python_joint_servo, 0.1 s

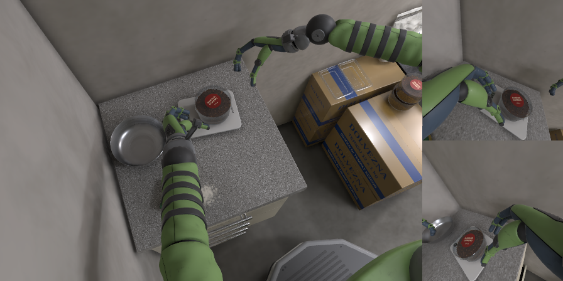R joints 25 61 57 69 -47 36 33, 819 -69 157, -10 67 -74, 100 7 -7, 59, tips 15 4 146, 23 78 144, 6 78 144. L joints 12 34 16 96 -37 5 61, 772 149 157, 19 -65 -74, -94 -34 6, 59, tips 15 -4 145, 23 -78 144, 6 -78 144. Torso joints 394. Camera 366 323 1000, 36 -19 -91, -55 -83 -4
right.servo_j([0.437, 1.071, 0.991, 1.205, -0.816, 0.626, 0.580])
right.gripper.move(0.059)
right.move_thumb(0.015, 0.004, 0.146)
right.move_index(0.023, 0.078, 0.144)
right.move_middle(0.006, 0.078, 0.144)
left.servo_j([0.201, 0.598, 0.283, 1.684, -0.644, 0.095, 1.067])
left.gripper.move(0.059)
left.move_thumb(0.015, -0.004, 0.145)
left.move_index(0.023, -0.078, 0.144)
left.move_middle(0.006, -0.078, 0.144)
torso.move(0.394)

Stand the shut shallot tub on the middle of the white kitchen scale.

right.servo_j([0.470, 1.006, 1.004, 1.286, -0.803, 0.621, 0.614])
right.gripper.move(0.061)
right.move_index(0.023, 0.079, 0.144)
right.move_middle(0.006, 0.079, 0.144)
left.servo_j([0.191, 0.530, 0.286, 1.743, -0.631, 0.106, 1.080])
left.gripper.move(0.060)
left.move_thumb(0.015, -0.004, 0.146)
